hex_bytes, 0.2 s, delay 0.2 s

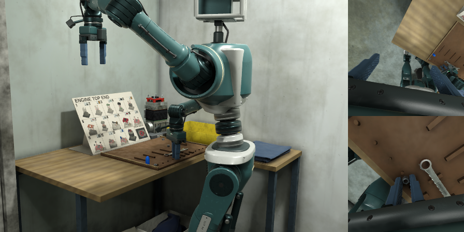R 16 485 1648, 0 100 0, -45 0 89, 17. L -288 47 1348, 0 100 0, 34 0 94, 110. Base. Camera 1330, 0 18 98, 100 -2 0

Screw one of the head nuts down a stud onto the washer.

8008008008047F6800FF8800800800800800800000800800800
